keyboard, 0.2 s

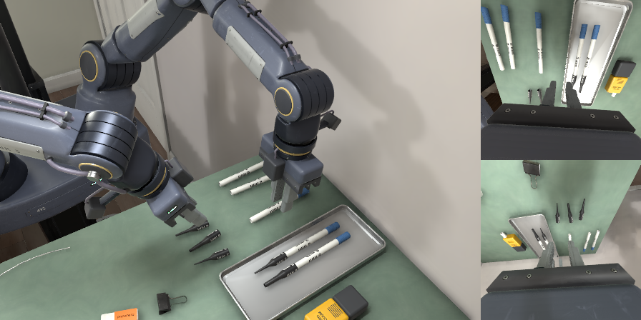R -83 573 466, 41 88 23, -49 0 87, 28. L 69 612 522, -9 99 -6, 55 0 -84, 19. Camera 728, -1 70 72, 100 1 0

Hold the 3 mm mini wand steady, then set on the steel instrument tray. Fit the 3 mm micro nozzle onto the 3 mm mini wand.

L> a10 r8 w6
